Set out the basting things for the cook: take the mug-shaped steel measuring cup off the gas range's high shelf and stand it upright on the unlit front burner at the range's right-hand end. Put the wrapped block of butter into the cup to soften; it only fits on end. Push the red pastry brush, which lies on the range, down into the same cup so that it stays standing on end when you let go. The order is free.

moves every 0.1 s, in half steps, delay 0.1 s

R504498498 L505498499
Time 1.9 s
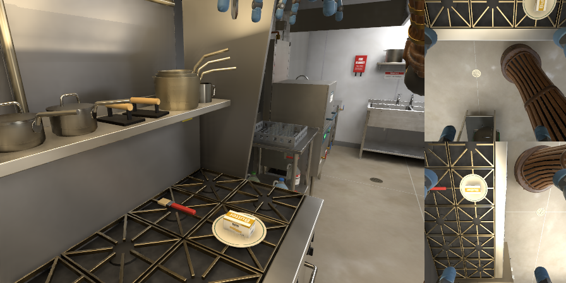C518 R583468474500600500523500403195t500390679i609500679m500609679r391500679e604447386 L535478382500600500477500597196t500610679i610500679m500390679r390500679e607451319

R496498511502500501500t500506500i494500500m500494500r506500500
R483498534502500504500t500512500i489500500m500489500r511500500
R469500554505502507500t500511500i489500500m500489500r511500500
R459500571506502510500t500508500i489500500m500489500r511500500e459504550
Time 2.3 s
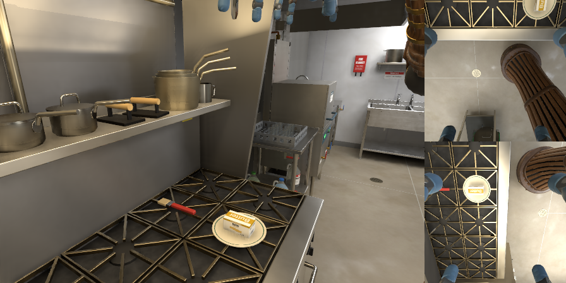C518 R580468479498600501523501403181t500400679i600500679m500600679r400500679e603446388 L535478382500600500477500597196t500610679i610500679m500390679r390500679e607451319

R452500578506502510500t500505500i491500500m500491500r509500500e451510560
R450500582507502511500t500505500i496500500m500496500r504500500e452510562
R450500582509502512500t500502500i500500499m500500499r500500499e457510561
R451500580509502512500t500505501i485500501m500485501r515500501e462510561
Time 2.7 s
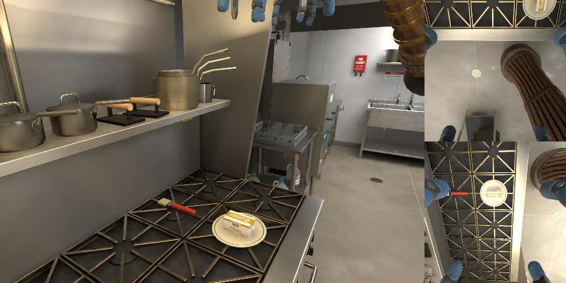C518 R568468497492600505521507403164t500408679i591500679m500591679r409500679e594446402 L535478382500600500477500597196t500610679i610500679m500390679r390500679e607452319

R452500578509502512500t500499500i498500500m500498500r502500500e465510560
R451498580509502512500t500501500i497500500m500497500r503500500e466510561
R449500579509502512500t500501499i506500499m500506499r494500499
R449502579509502512500e470516563 L504500498
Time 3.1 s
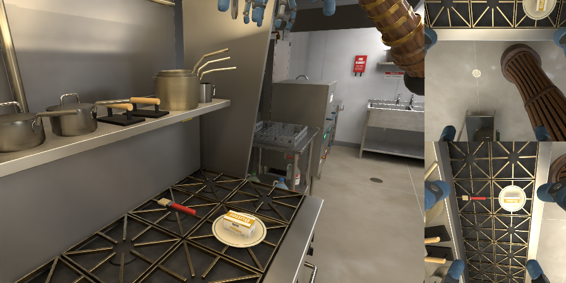C518 R556468516485598511519514403157t500409680i586500679m500586679r414500679e586447416 L535478382500600500477500597196t500610679i610500679m500390679r390500679e607451319

R448502581509502512500e459536571
R448502581509502512500e463534571
R448504581509502512500e476520565
R450502577508502514500e484514563
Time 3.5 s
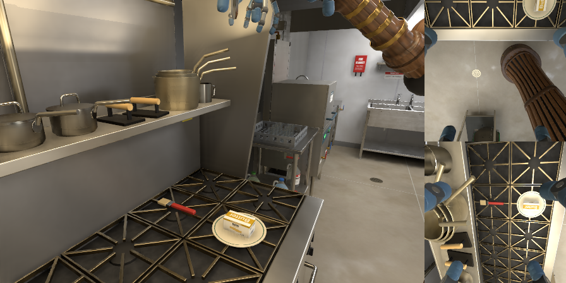C518 R543469534479596516516520403159t500411679i589500679m500589679r411500679e580451432 L535478382500600500477500597196t500610679i610500679m500390679r390500679e607452319

R450502577508502514500
R450504577509502512500
R449506579511502513500e478538573
R447508578510502515500e478542573
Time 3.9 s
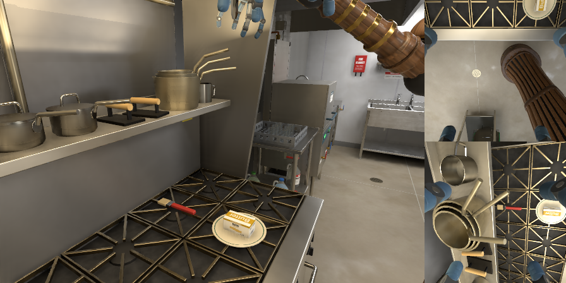C518 R531470552472594521513526404159t500411679i590500679m500590679r410500679e577453448 L535478382500600500477500597196t500610679i610500679m500390679r390500679e607451319

R445514579508502514500
R446514577509502512500
R448516574509502512500
R449518572508502514500
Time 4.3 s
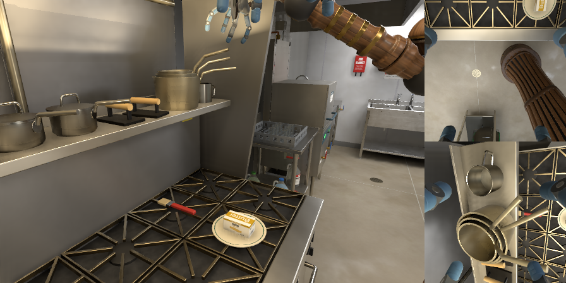C518 R518474571465590527509532406159t500411679i590500679m500590679r410500679e576459464 L535478382500600500477500597196t500610679i610500679m500390679r390500679e607451318

R448522574510502515500
R446528573510500515500
R446536568508500514500
R448544565508500514500
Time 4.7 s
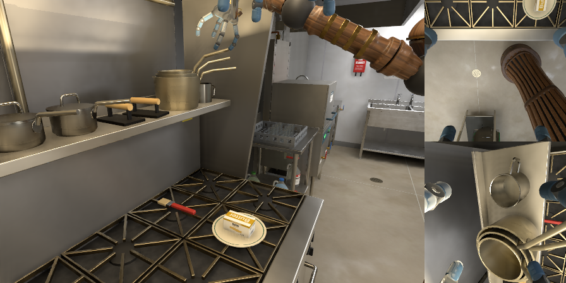C518 R505479587458585531506537407159t500411679i590500679m500590679r410500679e577464479 L535478382500600500477500597196t500610679i610500679m500390679r390500679e607451318

R451554557507498511500
R456562548506498510500
R464572537503496511500
R471578525499494509500
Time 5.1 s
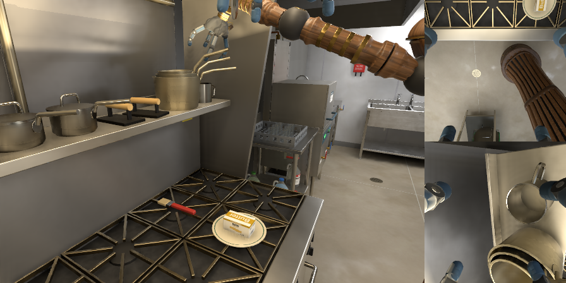C518 R495490599453582534504540409159t500411679i590500679m500590679r410500679e579471492 L535478382500600500477500597196t500610679i610500679m500390679r390500679e607451318

R483580509494492506500
R499580497488488505500
R510570487485488503500
R517556482484488500500
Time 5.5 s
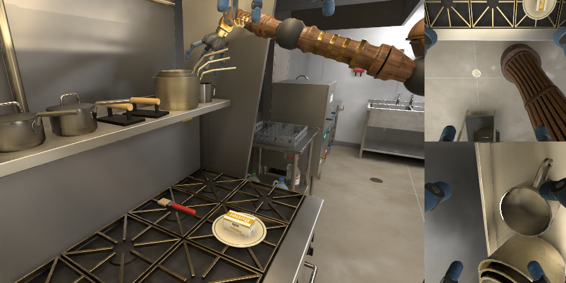C518 R490510602447581524510534407159t500411679i590500679m500590679r410500679e578479497 L535478382500600500477500597196t500610679i610500679m500390679r390500679e607451318

R518532485488492500500
R512510491
hold
hold
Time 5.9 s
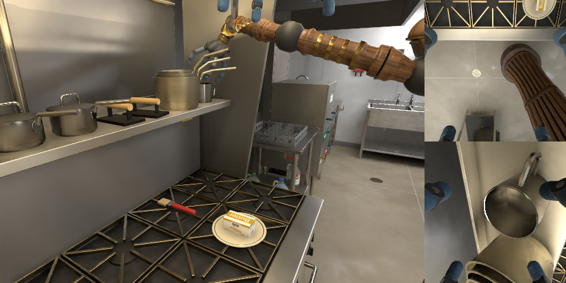C518 R492517600446583516514528405159t500411679i590500679m500590679r410500679e578482498 L535478382500600500477500597196t500610679i610500679m500390679r390500679e607451318

hold
hold
hold
R511496497
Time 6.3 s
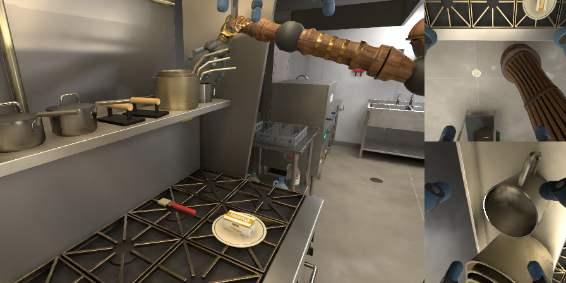C518 R491517600446583516514528405159t500411679i590500679m500590679r410500679e578482498 L535478382500600500477500597196t500610679i610500679m500390679r390500679e607451318

hold
R507494495
hold
hold
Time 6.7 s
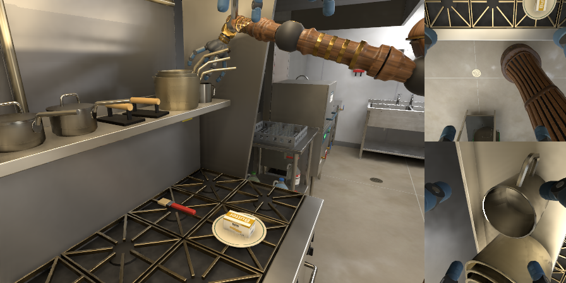C518 R492517600446583516514528405159t500411679i590500679m500590679r410500679e578481497 L535478382500600500477500597196t500610679i610500679m500390679r390500679e607451318

R504500498t500502500i499500500m500499500r501500500
R498512499504500498500t500509500i494500500m500494500r506500500
R494526503506500497500t500514500i488500500m500488500r512500500
R492542502505502499500t500510500i488500500m500488500r512500500
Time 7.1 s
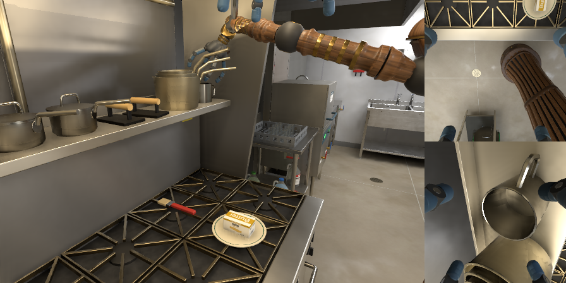C518 R491519600447583518515529406150t500417679i586500679m500586679r414500679e577482497 L535478382500600500477500597196t500610679i610500679m500390679r390500679e607451318

R497552501505502499500i488500500m500488500r512500500
R499556497t500502500i488500500m500488500r512500500
R505556496t500503500i488500500m500488500r512500500
R506550497t500506500i488500500m500488500r512500500
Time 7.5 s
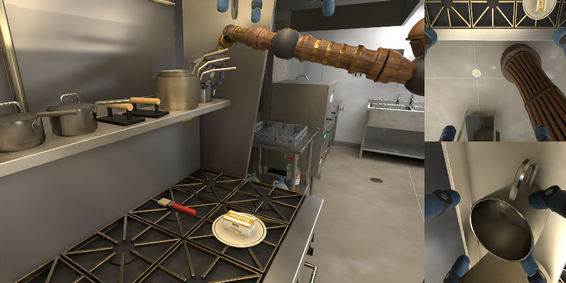C518 R490531601449583520514532406126t500425679i570500679m500570679r430500679e574488495 L535478382500600500477500597196t500610679i610500679m500390679r390500679e607451318

R506542497t500509500i495500500m500495500r505500500e494534503
R506532497t500512500i496500500m500496500r504500500e496532502
R505526499t500500499i497500500m500496500r505501500
R503522499t500501499i492500499m500492499r513503499
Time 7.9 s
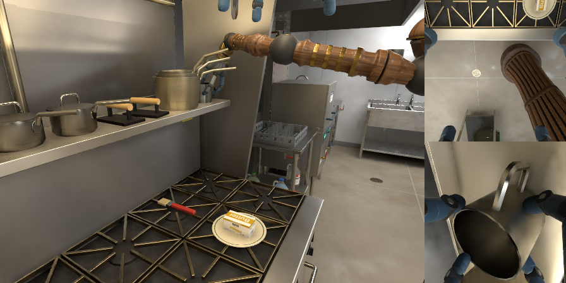C518 R490538601447582521514532406111t500433679i563500679m500563679r432497678e572493492 L536478382500600500477500597196t500610679i610500679m500390679r390500679e607451318

Ri494500499m500493499r517504499
Rt500504500i493501499m500495499r521503498
R504504500t500505500i492502499m500494499r520499497 L505498499
Rt500506500i490502499m500493499r520498497
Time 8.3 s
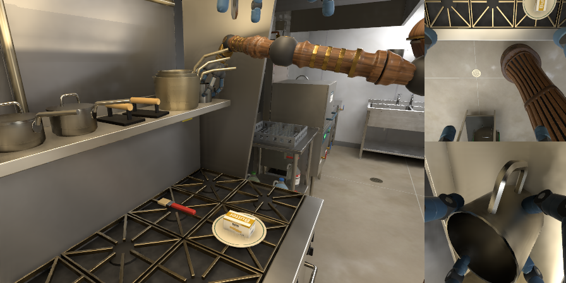C518 R490541601448583520514532406110t500431678i562499678m499561678r431500679e572495493 L535478382500600500477500597196t500610679i610500679m500390679r390500679e607451319

Rt500507500i489502499m500492499r521497497
R505502499t500508499i488502498m500491499r523497496
Rt500509499i487502498m501490499r524497496 L504500498
Ri486502498m501489498r526497495
Rt500510499i485502498m501487498r527497495
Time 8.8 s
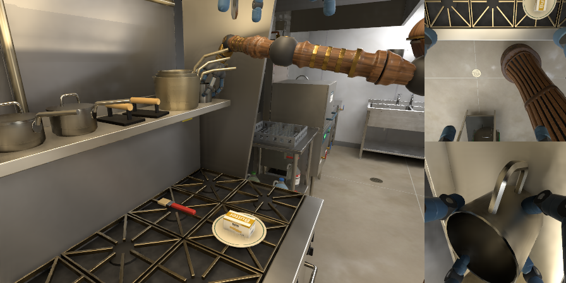C518 R490541601449584521514532406109t500432678i561499678m499560678r431499679e572495493 L535478382500600500477500597196t500610679i610500679m500390679r390500679e607451318

Rt500511499i483502497m501486498
Rt500512499i482502497m501485498
R505498499t500513498i481502496m501484496r529496494
R505484499501502503500
R505466499501504503500
R505438499501506503500t500509499i479500496m501484497r526498495
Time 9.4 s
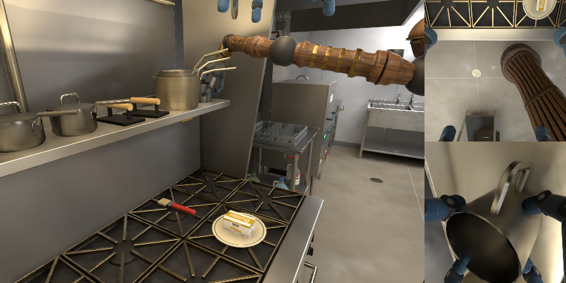C518 R490540601449584521514532406104t500435678i561500678m498558678r435497678e572494493 L535478382500600500477500597196t500610679i610500679m500390679r390500679e607451318

R510416499502510501500
R515396497502516501500i479499496m500487498r521500496
R518390497500518500500
R525392496500518500500
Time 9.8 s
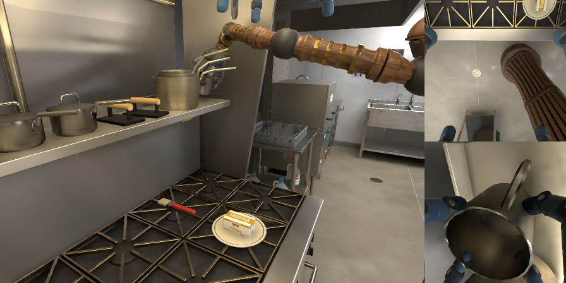C518 R491524602450583525506532405100t500436678i561500678m500556678r438496678e573486492 L535478382500600500477500597196t500610679i610500679m500390679r390500679e607451318

R533398496500518500500
R539404488500518500500
R550408483500518500500
R559414479502518501500t500509499i479498495m501488497r521501496
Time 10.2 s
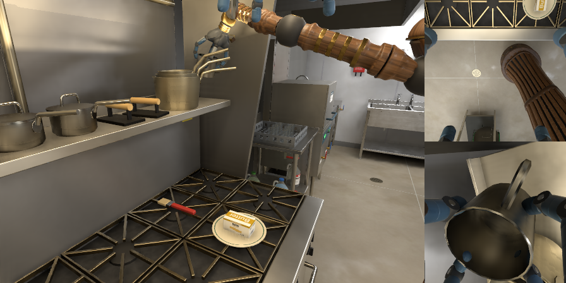C518 R497502601455583531492531405100t500436678i561500679m500556678r438496678e576476491 L535478382500600500477500597196t500610679i610500679m500390679r390500679e607451318

R567420472502516501500
R575428467500514500500
R581438464501514498500e491486460
R584450463501514498500e484508460
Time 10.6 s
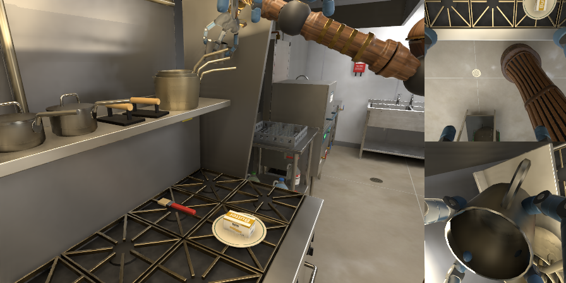C518 R511485596458583537480532407100t500436678i561499678m500556678r439496678e576467480 L535478382500600500477500597196t500610679i610500679m500390679r390500679e607451318

R588464461499514497500e483510458
R590480457499514497500e484506449
R592494454499512497500
R590514453499510497500
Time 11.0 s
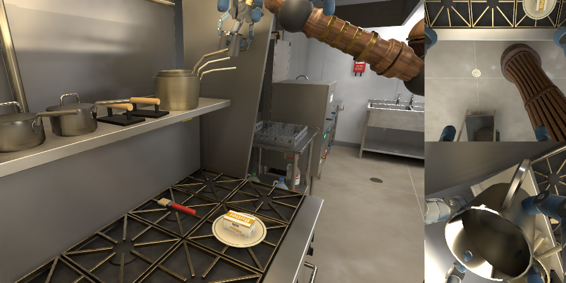C518 R530477588462583542470532410100t500436678i561499678m501556678r439496678e572467468 L535478382500600500477500597196t500610679i610500679m500390679r390500679e607451318

R583532453499510497500
R572552456499510497500 L506498497
R564566458499508497500
R554578462499506497500e477554456
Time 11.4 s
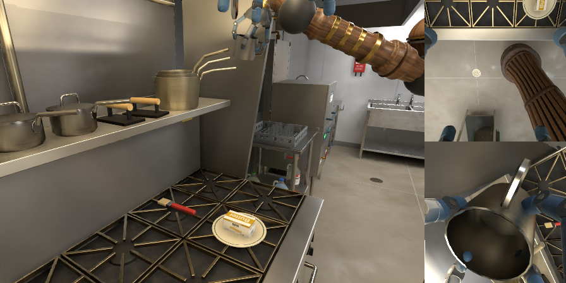C518 R547484579465582545463532413100t500436678i561499678m501556678r439496678e568471454 L535478382500600500477500597196t500610679i610500679m500390679r390500679e607451318

R545586466498506499500
R537590468498506499500i478497495r521501496
R533592468499504497500
R531592467499504497500
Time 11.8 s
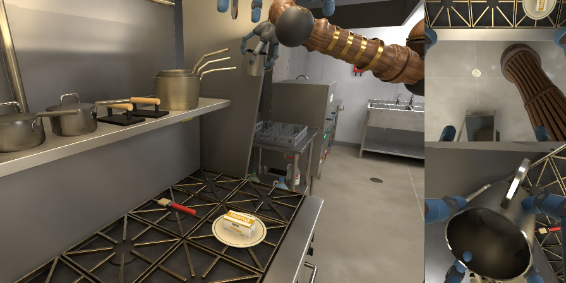C518 R557502571467582546459532414100t500436678i561499679m501556678r439497678e564481443 L535478382500600500477500597196t500610679i610500679m500390679r390500679e607452319

R527592470499504497500e485566466
R524592470499504497500
R521596473498504499500
R517596475498504499500
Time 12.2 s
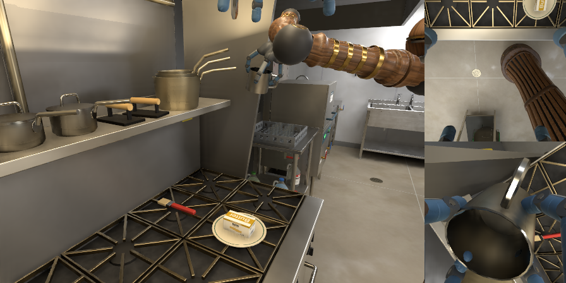C518 R562524565469583547457532416100t500436678i561498679m501556678r439497678e562494435 L535478382500600500477500597196t500610679i610500679m500390679r390500679e607451318

R515596474500504500500
R515596474500504500500
R516596472e501572470
R513596473500502500500
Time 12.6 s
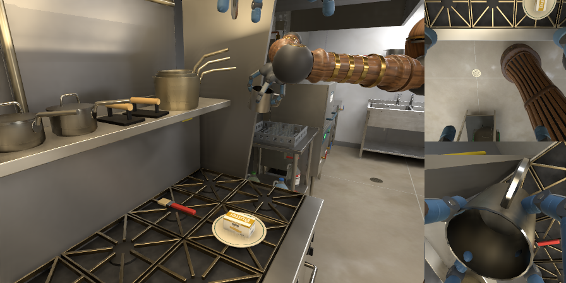C518 R565547560470583547455531417100t500436678i561498679m501556678r439497678e561506428 L535478382500600500477500597196t500610679i610500679m500390679r390500679e607451319

R512598475500504500500
R512600475
R512600475499502497500
R512598475m500488498r520499496
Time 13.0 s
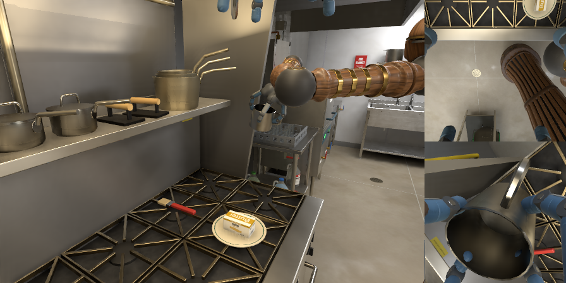C518 R567570555471583548453531418100t500436678i561498679m501556678r439497678e562522421 L535478382500600500477500597196t500610679i610500679m500390679r390500679e607451319

R510598476500502500500
R510598476500504500500
R510598476500504500500
R510598476
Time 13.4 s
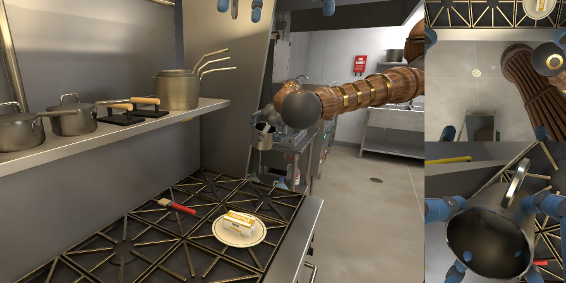C518 R568593550473583548451532418100t500436678i561498679m501556678r439496678e566536415 L535478382500600500477500597196t500610679i610500679m500390679r390500679e607451319

R510598476500502500500
R510598476
R507598476500502500500
R509596477i479499495m500490498r519500496
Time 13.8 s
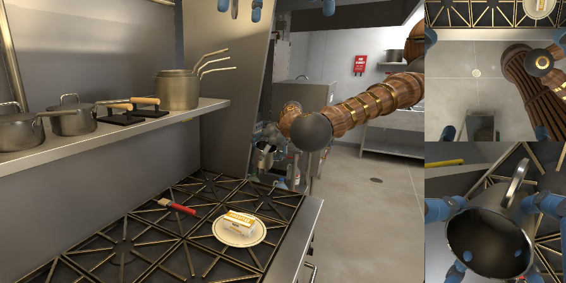C518 R569616545473583549450531419100t500436678i561498679m501556678r439496678e572550409 L535478382500600500477500597196t500610679i610500679m500390679r390500679e607451319

R509596477498502499500
R509594477498504499500
R506588478
R507574481
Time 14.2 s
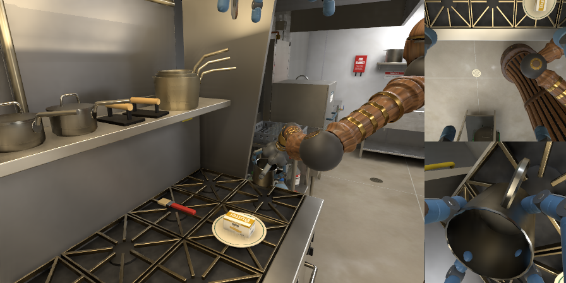C518 R570638541475584549448531420100t500436678i561498679m501556678r439497678e578562405 L535478382500600500477500597196t500610679i610500679m500390679r390500679e607451319

R507558483
R506530490500502500500
R503506495
Rt501508498i480499495m500491497r518499496
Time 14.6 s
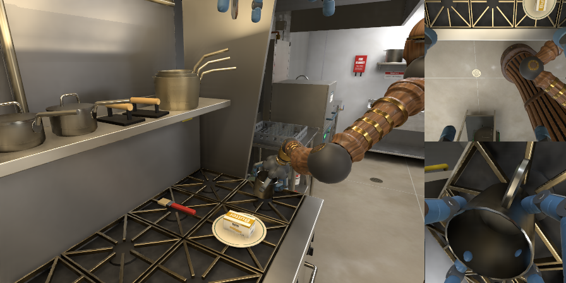C518 R571652538475584549448531421100t500436678i561498679m501556678r439497678e583568403 L535478382500600500477500597196t500610679i610500679m500390679r390500679e607451319

hold
hold
Rt501509499i478499495m500489498r519499496
hold
R501496498
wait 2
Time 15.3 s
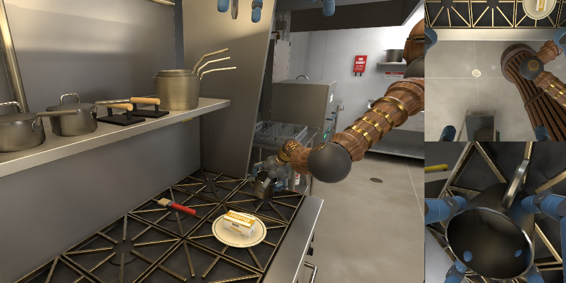C518 R571652538476584549447531421100t500436678i561498679m501556678r439497678e583568403 L535478382500600500477500597196t500610679i610500679m500390679r390500679e607451319

hold
R503500499491498495500
R503506502482498492500
R502510504477500489500
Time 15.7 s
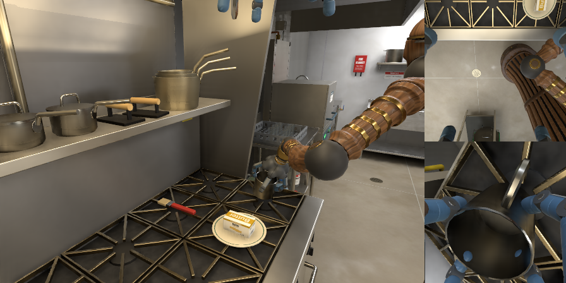C518 R571652538477587545449528419100t500436678i561498679m501556678r439497678e581567404 L535478382500600500477500597196t500610679i610500679m500390679r390500679e607451319

R502514504473500487500t501509499m499490498r518499496
R503514502477498489500
R503514502485500494500
R504512498492500498500
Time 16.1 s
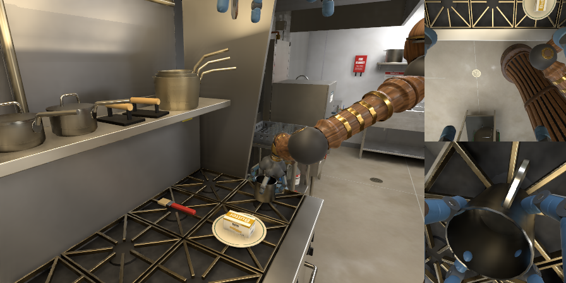C518 R571657539485595529451518415100t500436679i561498679m501556678r439497678e573561418 L535478382500600500477500597196t500610679i610500679m500390679r390500679e607451319

R505510496t501508498i481499495m500492498r517499496
Rt501507499r516499497
R504502498t501507499i482499496r516499497
Rt501509499i479499495m501491498r518500497
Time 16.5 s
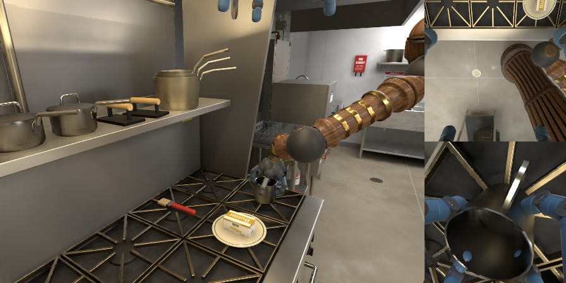C518 R571658538485595527451517414100t500436678i560498678m500556678r438496678e573561420 L535478382500600500477500597196t500610679i610500679m500390679r390500679e607451318

Rt501510498i478499494m501490498r519500496
R503502499t501507498i483499496m501492498r515500497
Rt500502499i494500499m500497499r505500499
R503502499t500499500i501500500m500501500r499500500
Rt500499500i501500500m500501500r499500500
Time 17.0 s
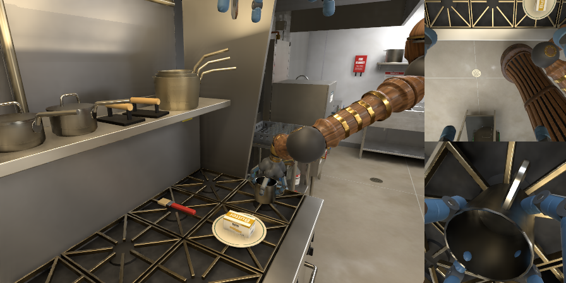C518 R571659538486595526451516414102t500435678i561498678m500556678r438496678e573561421 L535478382500600500477500597196t500610679i610500679m500390679r390500679e607451319

Rt500498500i502500500m500502500r498500500
Rt500497500i502500500m500502500r498500500
Rt500494500i507500500m500508500r495500500
Rt500496501i508501501m500511501r494502501
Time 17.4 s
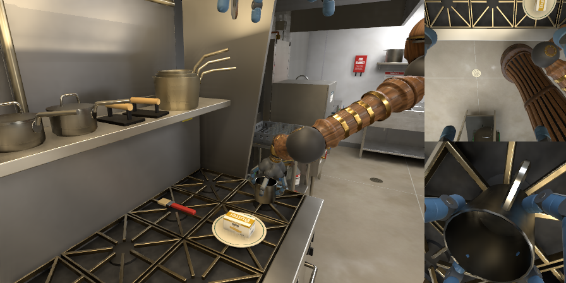C518 R571659538486595526451516414107t500432678i563498678m500559678r435496678e573562421 L535478382500600500477500597196t500610679i610500679m500390679r390500679e607451319

Rt500499501m500510501r495503501
hold
R503496499i501501500r499502500
R503486499
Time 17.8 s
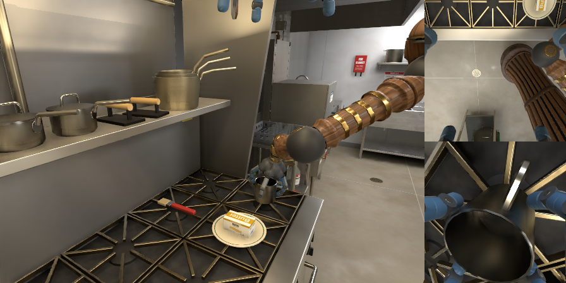C518 R571659538485595526451516414120t500430679i570499679m500570679r430499679e573562421 L535478382500600500477500597196t500610679i610500679m500390679r390500679e607451319

R503472499
R502452497
R504434498
R503420499
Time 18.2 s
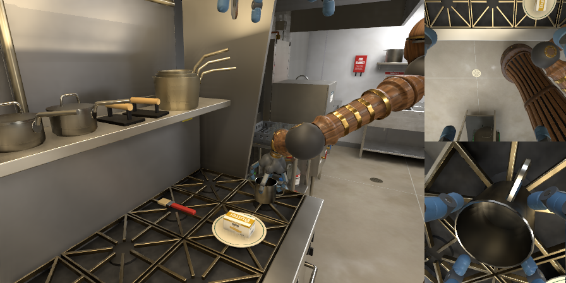C518 R571651538485595527451516414120t500430679i571500679m500570679r430500679e571559420 L535478382500600500477500597196t500610679i610500679m500390679r390500679e607451319

R503416499
R503428499
R503446499
R503470499
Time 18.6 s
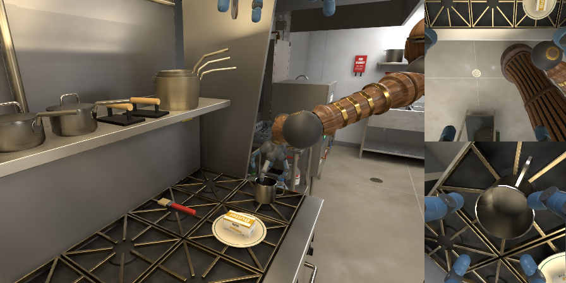C518 R571635538485595527451516414120t500430679i571500679m500570679r430500679e568550419 L535478382500600500477500597196t500610679i610500679m500390679r390500679e607451319

R503490499
hold
hold
Rt500499500m500501500r499500500
